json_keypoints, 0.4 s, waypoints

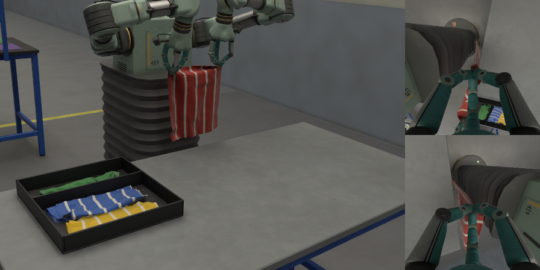R 320 -104 305, -34 1 -94, -82 49 30, 3, tips 0 -9 146, 8 4 146, -9 5 146. L 322 95 312, -16 1 -99, 79 60 -12, 0, tips 0 10 146, 4 -4 146, -5 -2 142. Base. Camera 1668 -1005 655, -74 58 -34, 60 80 4
{"right": {"points": [360.7, -104.5, 418.1, 329.6, -109.1, 301.7, 311.0, -98.0, 308.5], "thumb": [0.0, -8.8, 146.4], "index": [7.5, 4.3, 146.3], "middle": [-9.2, 5.1, 146.5]}, "left": {"points": [341.0, 93.9, 430.5, 329.8, 100.6, 310.8, 314.0, 88.5, 313.3], "thumb": [0.0, 10.2, 145.9], "index": [3.6, -4.0, 146.1], "middle": [-5.4, -1.8, 141.7]}, "base": [0.0, 0.0, 0.000]}

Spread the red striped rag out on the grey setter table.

{"right": {"points": [341.9, -104.1, 397.4, 311.9, -116.0, 279.2, 272.4, -90.8, 297.3], "thumb": [0.0, 16.8, 129.5], "index": [-23.5, -13.6, 119.7], "middle": [22.5, -12.9, 119.7]}, "left": {"points": [318.9, 94.1, 412.3, 309.5, 109.6, 291.6, 277.0, 80.4, 298.5], "thumb": [0.0, -13.5, 130.5], "index": [-24.6, 13.9, 119.3], "middle": [16.3, 9.4, 124.5]}, "base": [-0.1, -0.1, 0.000]}
